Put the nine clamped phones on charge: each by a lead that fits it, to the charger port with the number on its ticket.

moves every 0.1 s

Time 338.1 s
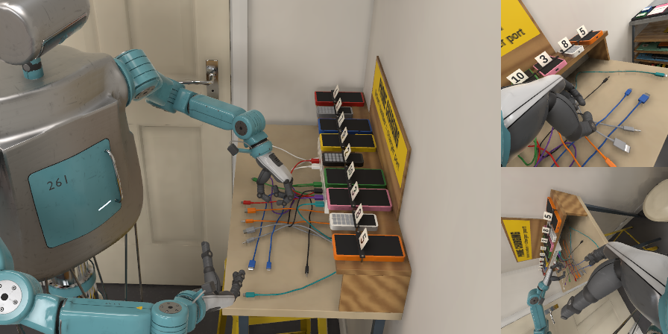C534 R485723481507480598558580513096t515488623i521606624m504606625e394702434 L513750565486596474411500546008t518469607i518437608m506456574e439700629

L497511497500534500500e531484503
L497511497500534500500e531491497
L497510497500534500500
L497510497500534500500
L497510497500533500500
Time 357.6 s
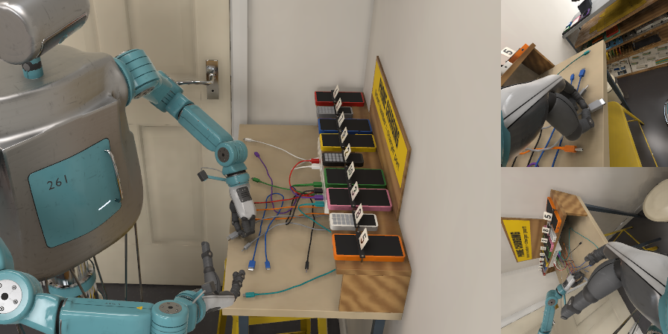C534 R485723481507479598558580513096t515488623i521606624m504606625e394702435 L492772561493600496449500586000t518463606i519447607m506457574e435700630

Lt501496498i501504498m500500497
hold
Lm500500497
Lt500496498m500500497
Lm500500497
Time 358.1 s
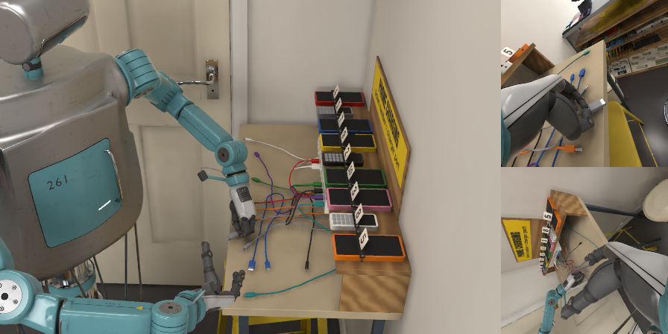C534 R485723481507479598558580513096t515488623i521606624m504606625e394702435 L492772561493600496449500586000t518463606i519448608m506457571e435700630

Lm500500497
Lm500500497
L500497500
L500490500m500500497
L500483500
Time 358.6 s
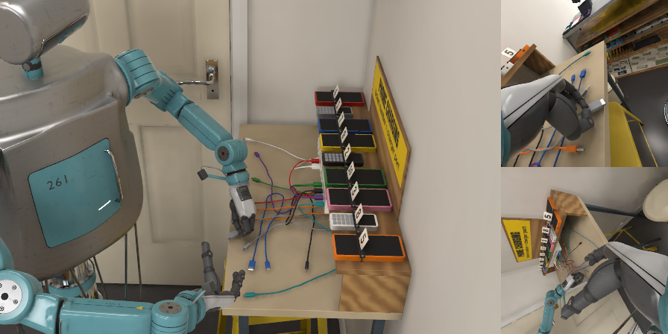C534 R485723481507479598558580513096t515488623i521606624m504606625e394702435 L492770561493600496449500586000t518463606i519448608m506457566e435699631

L500478500
L500479500m500499498
L500484500
L500490500
hold
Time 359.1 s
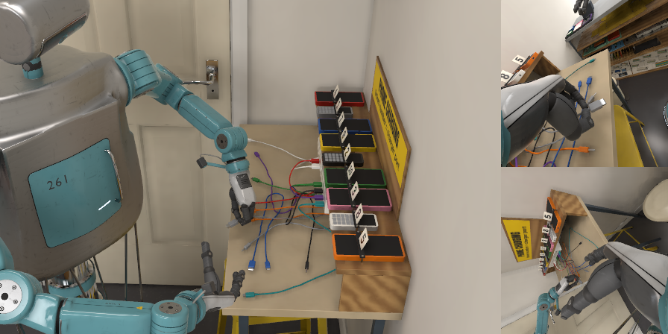C534 R485723481507479598558580513096t515488623i521606624m504606625e394702435 L492761561493600496449500586000t518463606i519448608m506456563e435695633

hold
hold
hold
hold
L505497507499493501500t501494498i501506497
